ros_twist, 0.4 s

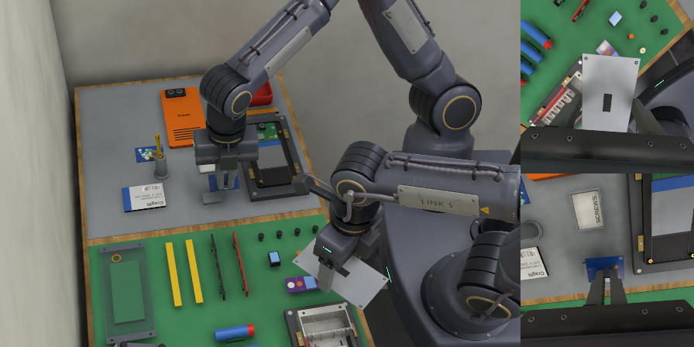R 489 -67 49, 0 0 -100, -99 -10 0, 8. L 311 178 121, 0 0 -100, -68 -73 1, 75. Base. Camera 512 827 1069, -7 -67 -74, -100 5 4

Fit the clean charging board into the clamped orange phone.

right_twist: {linear: {x: -0.194, y: -0.057, z: 0.025}, angular: {x: -0.01, y: -0.01, z: 0.13}}
right_gripper: {position: 0.000}
left_twist: {linear: {x: 0.000, y: 0.000, z: 0.000}, angular: {x: 0.00, y: 0.00, z: 0.00}}
left_gripper: {position: 0.065}
cmd_vel: {linear: {x: 0.000, y: 0.000}, angular: {z: 0.000}}
